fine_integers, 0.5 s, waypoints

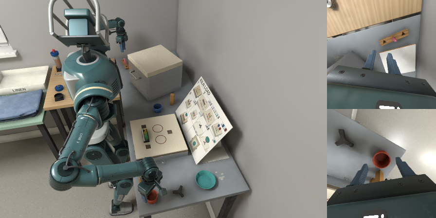R 225 -484 75, 1 0 -100, -76 -66 -1, 78. L 206 660 179, 0 -1 -100, 44 90 -1, 32. Base. Camera 176 -957 1038, 16 71 -69, 98 -21 0
22502,-48412,7504,-28555,13032,-162,7829,20558,65998,17911,-7071,-30582,150,3169,0,0,0

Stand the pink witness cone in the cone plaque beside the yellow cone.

22502,-48415,7502,-28557,13033,-161,7828,20897,72427,9787,-5249,-30925,48,3469,-1,7,2
